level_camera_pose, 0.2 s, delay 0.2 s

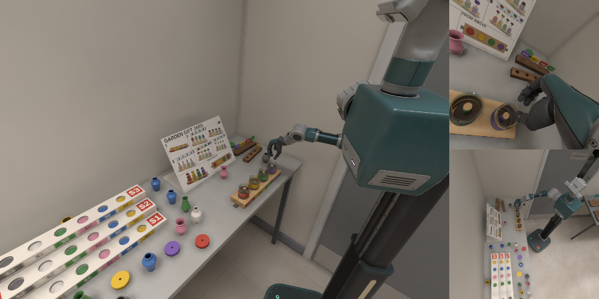R 289 652 997, -6 100 0, -55 -3 84, 17, tips 15 31 124, 23 64 126, 6 63 125, -10 41 59, -22 41 53. Base. Camera 780, 2 53 85, 100 -3 0
R572663499494600500445497584017t500500500i500500500m500500500r500500500l500500500 B500500500

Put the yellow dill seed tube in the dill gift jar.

R569661524496600499445498584019t500499500i500501500m500501500r500499506l501499505
